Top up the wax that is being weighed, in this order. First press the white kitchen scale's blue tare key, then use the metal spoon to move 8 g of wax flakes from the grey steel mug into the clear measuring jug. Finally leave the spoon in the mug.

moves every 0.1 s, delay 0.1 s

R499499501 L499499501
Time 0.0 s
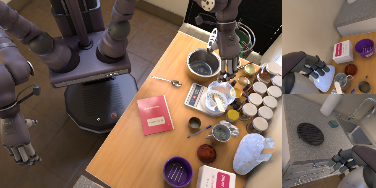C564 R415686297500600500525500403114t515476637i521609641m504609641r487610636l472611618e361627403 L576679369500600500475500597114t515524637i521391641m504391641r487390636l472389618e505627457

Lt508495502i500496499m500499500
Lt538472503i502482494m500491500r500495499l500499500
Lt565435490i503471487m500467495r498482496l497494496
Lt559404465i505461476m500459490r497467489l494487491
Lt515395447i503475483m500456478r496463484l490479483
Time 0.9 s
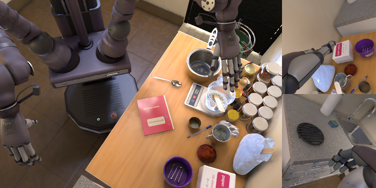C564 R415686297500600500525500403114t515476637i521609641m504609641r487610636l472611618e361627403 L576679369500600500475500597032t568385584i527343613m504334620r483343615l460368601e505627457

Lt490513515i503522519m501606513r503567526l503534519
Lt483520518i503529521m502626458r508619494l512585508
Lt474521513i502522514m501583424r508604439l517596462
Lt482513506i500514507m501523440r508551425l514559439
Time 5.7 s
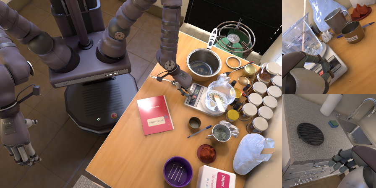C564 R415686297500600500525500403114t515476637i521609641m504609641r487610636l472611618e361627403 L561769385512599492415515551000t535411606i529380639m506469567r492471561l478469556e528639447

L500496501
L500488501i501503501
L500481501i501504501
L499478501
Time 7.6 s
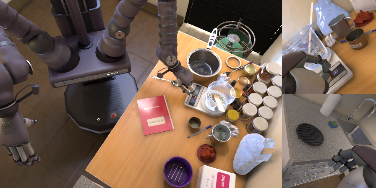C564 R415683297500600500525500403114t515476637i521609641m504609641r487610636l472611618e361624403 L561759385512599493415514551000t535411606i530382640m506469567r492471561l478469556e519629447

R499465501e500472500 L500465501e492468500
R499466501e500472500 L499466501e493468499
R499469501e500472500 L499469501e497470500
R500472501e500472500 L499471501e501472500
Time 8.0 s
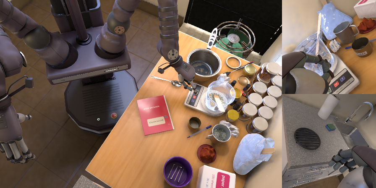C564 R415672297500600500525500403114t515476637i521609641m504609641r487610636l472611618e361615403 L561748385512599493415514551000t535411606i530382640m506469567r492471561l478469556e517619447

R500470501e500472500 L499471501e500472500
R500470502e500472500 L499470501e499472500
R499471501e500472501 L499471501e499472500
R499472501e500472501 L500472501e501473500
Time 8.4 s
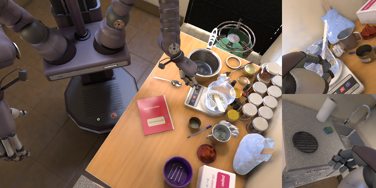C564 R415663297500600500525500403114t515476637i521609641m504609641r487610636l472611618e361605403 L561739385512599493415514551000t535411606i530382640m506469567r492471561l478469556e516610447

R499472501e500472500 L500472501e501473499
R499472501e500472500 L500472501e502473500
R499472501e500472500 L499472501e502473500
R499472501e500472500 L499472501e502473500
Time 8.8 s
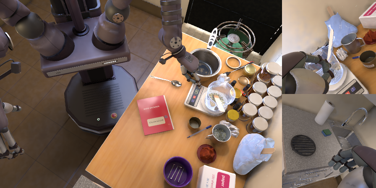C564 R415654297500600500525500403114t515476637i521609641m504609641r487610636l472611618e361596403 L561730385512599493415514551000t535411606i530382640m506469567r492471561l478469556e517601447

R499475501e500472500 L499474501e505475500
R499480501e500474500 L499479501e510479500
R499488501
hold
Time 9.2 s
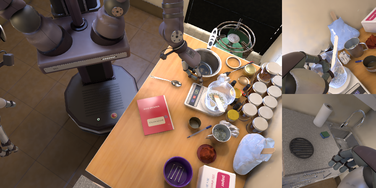C564 R415647296500600500525500403114t515476637i521609641m504609641r487610636l472611618e361587402 L561723385512599493415514551000t535411606i530382640m506469567r492471561l478469556e519593448

hold
hold
hold
R499498502 L500498500t500504505i498501500
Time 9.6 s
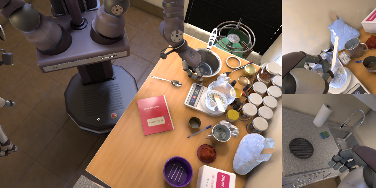C564 R415647296500600500525500403114t515476637i521609641m504609641r487610636l472611618e361587402 L561722385512599493415514551000t535411606i530382640m506469567r492471561l478469556e519593448

Lt498526524i494503500m500499503r500499501
Lt492558536i490505500m501499506r500499504l500500502
L499499501t485597526i491506500m501499508r500498507l500500504
Lt484581509i492505500m501499507r500498507l500500505
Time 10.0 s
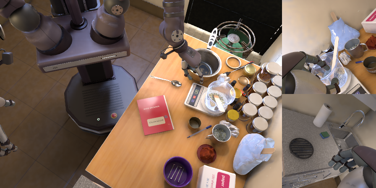C564 R415647297500600500525500403114t515476637i521609641m504609641r487610636l472611618e361587403 L561722385512599493415514551029t527472644i520388641m506468573r492470565l478469558e519593448

Lt489548495m500498506r500498505l499499504
Lt494520494m500497504
Lt498509497
Lm500499501
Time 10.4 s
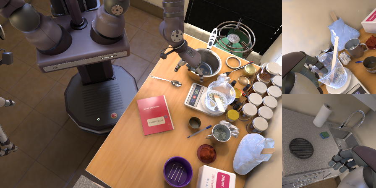C564 R415646297500600500525500403114t515476637i521609641m504609641r487610636l472611618e361587403 L561722385512599493415514551082t515524637i515391641m507465579r492468570l477468562e519593447

Lt500499500i500503500
L497503503503504500500t500489502i500512500
L494509505507509502500t500488502i500512500
L488519509512518504500t500485501i500512500
L484528513516527506500t500488500i500512500
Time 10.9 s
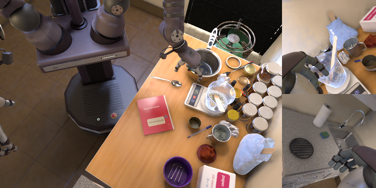C564 R415646297500600500525500403114t515476637i521609641m504609641r487610636l472611618e361587403 L560724386510599497418511557064t515513639i515403641m507465580r492468570l477468562e521594448

L480535516517535506500t500490499i500512497
L478539519516539506500t500491494i500512491
L476540520512541506500t500487485i500514483
L475541521509542505500t500489484i500512486e532524507
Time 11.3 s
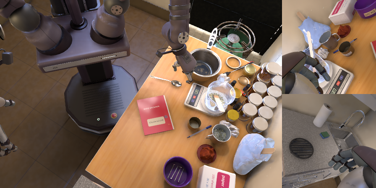C564 R415646297500600500525500403114t515476637i521609641m504609641r487610636l472611618e361587403 L553736392506599512446493584041t515498636i515420634m507465580r492468570l477468562e529599448

L474542523504543503500t500490489i500511492
L473542525500543502500t500489496i500510499
L472542526495542500500t500489499i500510500
L473542525491541497500t500491500i500505500
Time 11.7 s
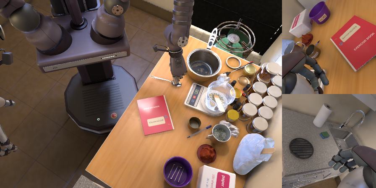C564 R415646297500600500525500403114t515476637i521609641m504609641r487610636l472611618e361587403 L545750400509599514492487599018t515483622i515436623m507465580r492468570l477468562e541611456

L476537523488536496500t500501499i501503498
L480530518488529495500t500506500i500501500
L487519512491519496500t500502500
Lt501497500
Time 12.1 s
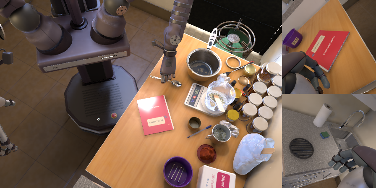C564 R416646297500600500525500403114t515476637i521609641m504609641r487610636l472611618e361587403 L538762406515599498531498595015t515482622i516439622m507465580r492468570l477468562e549627474

Lt500495500
L499500501t500496499i501505498
Lt501489497i503513494m500500497r500499497l500499497
Lt500501500i500501500m500500501r499500500l501500500
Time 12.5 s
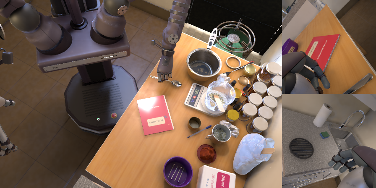C564 R415646297500600500525500403114t515476637i521609641m504609641r487610636l472611618e361587403 L537764407517598494536500593008t516476621i517442622m507465579r492468570l477468562e549629476

L499501501t500502501i499495502m500500501r500500501l500500501
L496505502
L492511503l500500501
L487518504
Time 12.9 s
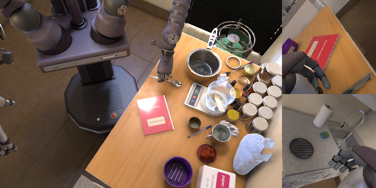C564 R415646297500600500525500403114t515476637i521609641m504609641r487610636l472611618e361587403 L536765407517598494536500593008t516476621i516440622m507465580r491468570l477468562e550630476

L485521504
L487520504e510526506
L491516503
L495511502
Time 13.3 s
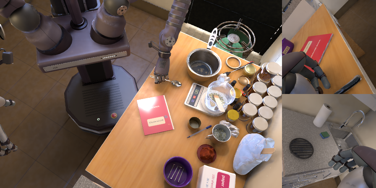C564 R415646297500600500525500403114t515476637i521609641m504609641r487610636l472611618e361587403 L532772408516598494536500593009t516476621i516440622m507465580r492468570l478468563e553639478

L497507502
L498503501
hold
hold
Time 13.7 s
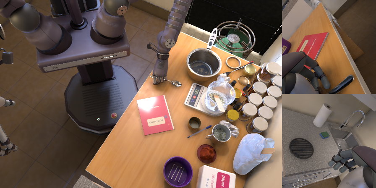C564 R415646297500600500525500403114t515476637i521609641m504609641r487610636l472611618e361587403 L532774409517598494536500593009t516476621i516440622m507465580r492468570l478468563e554641478

hold
hold
Li499500501
L499500500
Li499499501
L499500500
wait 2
Lt501495500i501504501
hold
Li501505500
Lt500498500i500505500
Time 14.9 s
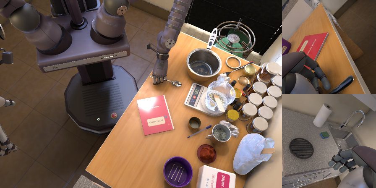C564 R415646297500600500525500403114t515476637i521609641m504609641r487610636l472611618e361587403 L531774409516598494536500593002t517472622i517444623m507465580r492468570l478468563e554641478

Li500505500
Lt500498500i500505500
Lt500501500i500501500
Lt500498498i501503498m500500499r500500498l500500499
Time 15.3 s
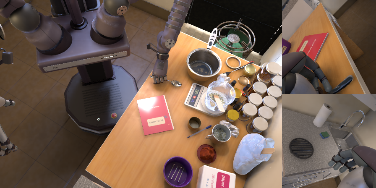C564 R415646297500600500525500403114t515476637i521609641m504609641r487610636l472611618e361587403 L531774409516598494536500593000t517471622i517448623m507465579r492468570l478468563e554641478

Lt500494497i501506496m500500496r500500496l500500497
Lt501492497i502508496
Li501507497m500500496r500500496l500500497
Lt501492498i501508497m500500496r500499496l500499497
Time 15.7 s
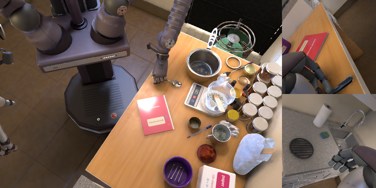C564 R415646297500600500525500403114t515476637i521609641m504609641r487610636l472611618e361587403 L531774409516598494536500593000t517469620i518450621m507465576r492467566l478468560e554641478

Lm500500496l500499497
Lt501492498m500500496r500499497l500499497
Lt501494498i501506497m500500496r499499497l500499497
Lt500497500i500503499m500499498
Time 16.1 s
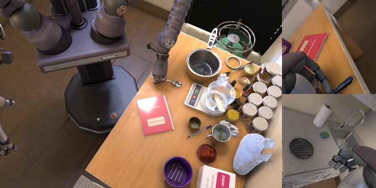C564 R415646297500600500525500403114t515476637i521609641m504609641r487610636l472611618e361587403 L531774409517598494536500593000t517469621i517450622m507465570r491466562l478467556e554641478

hold
L500499500m500499502r500500502l500500501
L500497500
L500495500m500500503r500501503l500500502
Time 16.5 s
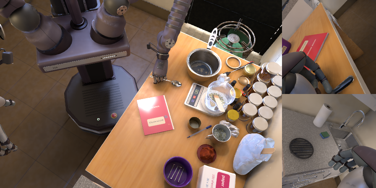C564 R415646297500600500525500403114t515476637i521609641m504609641r487610636l472611618e361587403 L531774409517598494536500593000t517469621i517449623m507464570r491466562l478466555e554640478

L500492500
L503488499t501496499i501504498
L506484498r500499500
L511480496m500499498r500499498l500500499
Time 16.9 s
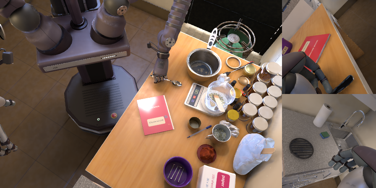C564 R415646297500600500525500403114t515476637i521609641m504609641r487610636l472611618e361587403 L532771408516598494536500593000t517469622i517450622m507464572r491466563l478466557e553637477

L514477494r500499497l499500498
L515478494m500499498l499499498
L513481495m500500498
L508488497
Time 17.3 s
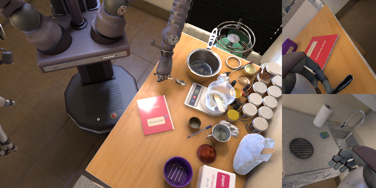C564 R415646297500600500525500403114t515476637i521609641m504609641r487610636l472611618e361587403 L537764406516598494536500593000t517469622i518450622m507463569r491465561l477466554e549629476

L504493499
Lm500500501
Li500504499m500500502r500500501l501501501
Lm500500503r500500502l501501502
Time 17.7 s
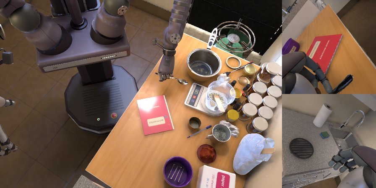C564 R415646297500600500525500403114t515476637i521609641m504609641r487610636l472611618e361587403 L538762406516598494536500593000t517469622i517450623m507464569r491465561l477466555e548627475

Lr500501502
L500498497t500496498
L502492487499497502500m500501502r500501501l500500501
L505485472498494505500
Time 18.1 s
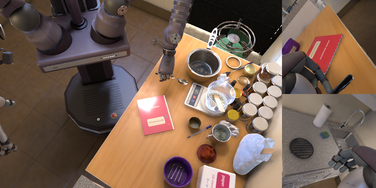C564 R415646297500600500525500403114t515476637i521609641m504609641r487610636l472611618e361587403 L538762405516599494535500594000t517469622i517450623m507464572r491466563l478466556e548627475

L508476454497490508500
L511469440497487511500
L513464431497485513500m500499499r500499500l500500499
L515463428497484514500m500499498r500499499
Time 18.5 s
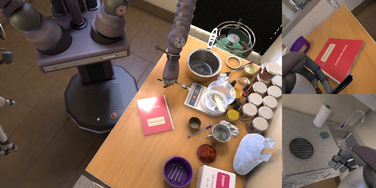C564 R415646297500600500525500403114t515476637i521609641m504609641r487610636l472611618e361587403 L541753387506600493522506597000t517469622i517450623m507465572r491466563l478466557e549622464

L517463428497484515500r500499498
L520464428497483515500m500499498l500500499
L523466429498483515500r500499498l499499498
L526467430499482516500m500500498
